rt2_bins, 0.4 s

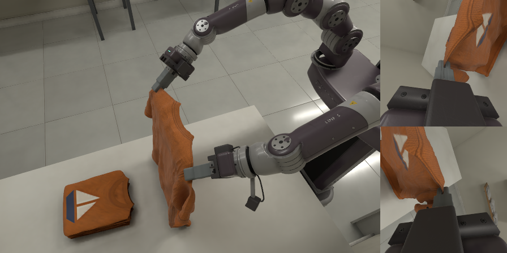R 765 -167 1193, 79 32 -52, 58 -17 79, 2. L 764 136 1194, 79 -32 -52, -59 -17 -79, 3. Base. Camera 847 363 1732, -19 -55 -82, -94 33 0

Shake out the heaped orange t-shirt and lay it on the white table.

0 100 128 104 128 129 127 255 99 128 103 129 130 129 250 128 128 128
